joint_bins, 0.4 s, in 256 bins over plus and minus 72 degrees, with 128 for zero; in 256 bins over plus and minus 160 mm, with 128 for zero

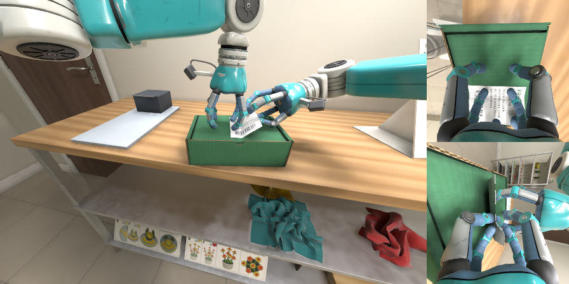R joints 67 22 -60 43 139 -76 -46, 528 -5 101, -30 88 -37, 63 47 61, 25, tips 0 -17 120, 21 0 123, 0 21 123, -15 0 120. L joints 75 20 -60 72 71 -100 -64, 504 62 86, -1 8 -100, 59 81 6, 56, tips 0 35 123, 34 0 123, 0 -35 123, -34 0 122. Torso joints 477. Base. Head 12 32. Camera 164 19 233, 83 18 -53, 21 -98 0

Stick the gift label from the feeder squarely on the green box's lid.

128 128 128 128 128 128 128 73 128 132 129 128 128 128 128 128 128 130 128 128 128 128 128 128 128 128 128 113 128 128 128 128 128 128 128 128 128 127 128 129 128 128 128 128 128 128
